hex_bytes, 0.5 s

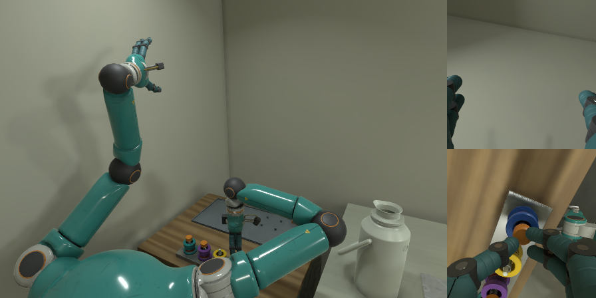R 16 645 795, 0 100 0, -11 0 -99, 7, tips 0 -11 146, 12 13 147, -12 13 146. L -227 26 900, 13 -8 99, 13 99 6, 126, tips 0 75 145, 12 -74 147, -12 -74 147. Base. Camera 756, -2 33 94, 100 5 0

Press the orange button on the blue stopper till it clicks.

8007FE83C800800800FFF8008368018007B98028007B5801800800800800800800000800800800800800800800800800800800800
